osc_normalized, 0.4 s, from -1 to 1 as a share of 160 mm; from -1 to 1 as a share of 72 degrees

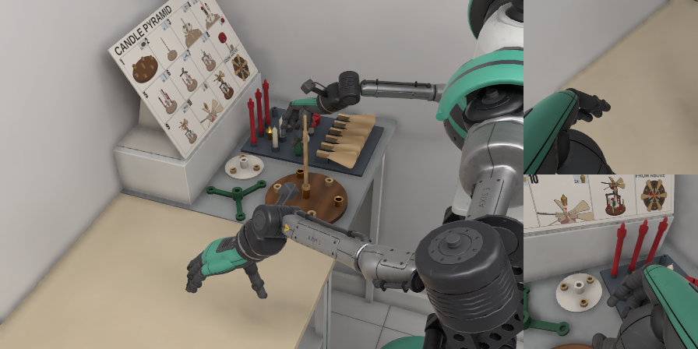R 497 -227 132, 33 36 -87, 73 -68 0, 22, tips 15 21 124, 15 73 125, 6 44 74, -10 40 66, -21 39 59. L 406 358 227, -1 0 -100, -100 0 1, 96, tips 15 12 123, 21 -106 124, 4 -106 125, -13 -107 122, -28 -104 102. Base. Camera 45 1028 1075, 31 -72 -62, -93 -35 -6

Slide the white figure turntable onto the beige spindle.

[0.565, -0.007, -0.306, 0.005, 0.001, 0.091, 0.53, 0.000, 0.000, 0.000, 0.000, 0.000, 0.000, 0.000, 0.000, 0.000, 0.000, 0.000, 0.000, 0.000, 0.000, 0.000, 0.000, 0.000, 0.000, 0.000, 0.000, 0.000, -1.00, 0.000, 0.000, 0.000, 0.000, 0.000, 0.000, 0.000, 0.000, 0.000, 0.000, 0.000, 0.000, 0.000, 0.000, 0.000, 0.000, 0.000, 0.000]
